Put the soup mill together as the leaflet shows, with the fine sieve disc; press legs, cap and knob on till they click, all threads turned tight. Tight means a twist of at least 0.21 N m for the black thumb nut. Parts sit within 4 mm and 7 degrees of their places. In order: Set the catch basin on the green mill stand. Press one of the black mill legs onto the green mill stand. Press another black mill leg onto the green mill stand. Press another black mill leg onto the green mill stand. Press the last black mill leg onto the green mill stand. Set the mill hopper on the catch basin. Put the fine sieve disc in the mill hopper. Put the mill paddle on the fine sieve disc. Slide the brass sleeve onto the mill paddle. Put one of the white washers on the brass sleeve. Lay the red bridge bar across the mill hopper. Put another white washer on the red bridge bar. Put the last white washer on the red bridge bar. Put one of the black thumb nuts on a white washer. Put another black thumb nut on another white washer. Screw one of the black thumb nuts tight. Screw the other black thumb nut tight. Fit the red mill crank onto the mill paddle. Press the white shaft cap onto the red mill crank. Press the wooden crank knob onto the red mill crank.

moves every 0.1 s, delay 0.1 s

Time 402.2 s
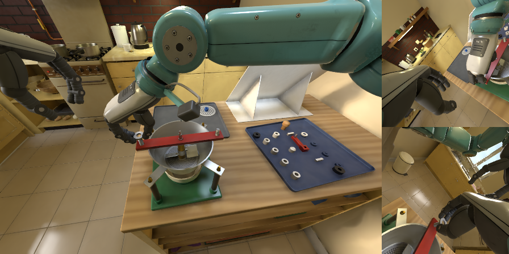C543 R468558305494598518401497485014t515531624i524557625m506562625e566511295 L440536303501600500484500401035t515478624i524428625m506428625e373521260

R500506500
R500505500
R500504500
hold
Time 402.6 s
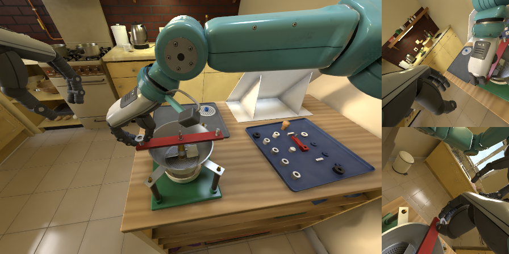C543 R468561305494598518401497485014t515531624i524557625m506562625e566512295 L440536303501600500484500401035t515478624i524428625m506428625e373521260

hold
hold
R500505500t501509498m500493497
R500509500
R500509500
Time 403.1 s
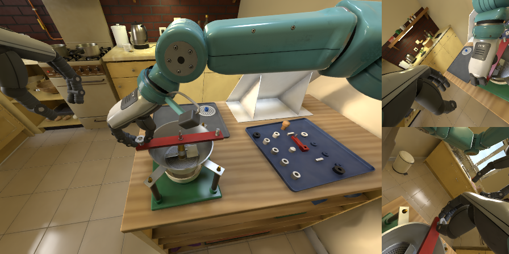C543 R468562305494598519401497485014t515531624i524557625m506562625e566512295 L440536303501600500484500401035t515478624i524428625m506428625e373521260

R500506500t500507498i499499500m500495498
R500507500t500503499i500499500m500498499
Rt501500500i500501500m500501500
R500508501t501499500i501502500m500501500
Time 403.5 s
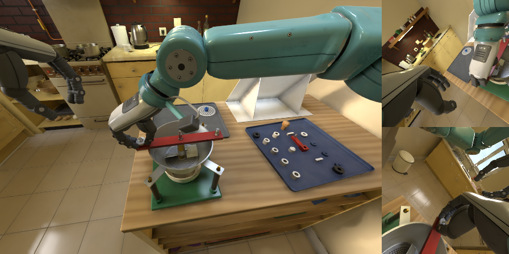C543 R468563305494598519401497485015t515530624i524557625m507562625e565513296 L440536303501600500484500401035t515478624i524428625m506428625e373521260

Rt501498500i500503500m500502500
Rt501497500i500504500m500502500
Rt501494501i500509501m500505500
Rt501493501i500512501
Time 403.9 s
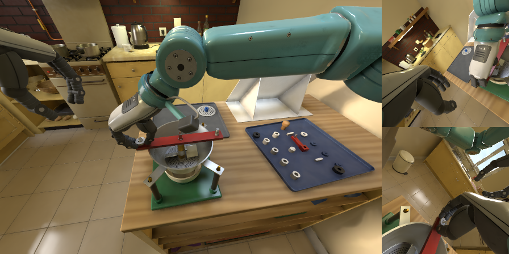C543 R468563305494598519401497485017t514529623i524558624m507565625e565513296 L440536303501600500484500401035t515478624i524428625m506428625e373521260

Rt501492501i500511501m500502500
R501505501t502491501i500505500m500501500
R502495501t502490502i500501500
R504483502500501500500i500499500
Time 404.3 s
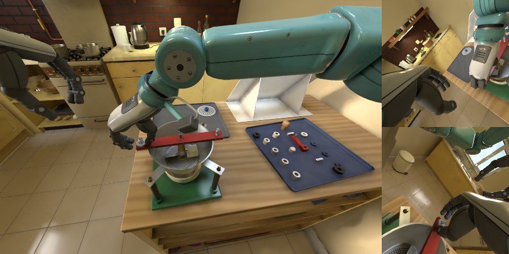C543 R468563305494598519401497485027t514528623i524570625m507569625e565513296 L440536303501600500484500401035t515478624i524428625m506428625e373521260

R516471506499506501500t501497501
R531469510498510500500t500504500e528484488
R544479514498512500500e538486485
R550491516498512500500t499504499
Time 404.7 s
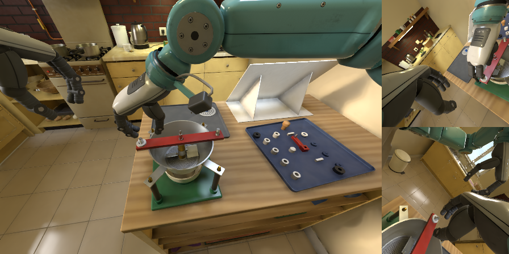C543 R475554308496598518400497493034t516520625i524569625m507569625e572508293 L440536303501600500484500401035t515478624i524428625m506428625e373521260

R553500517498512499500
R553504517498512499500
R552507517498513500500e541508483
R552509517498513500500e539509481
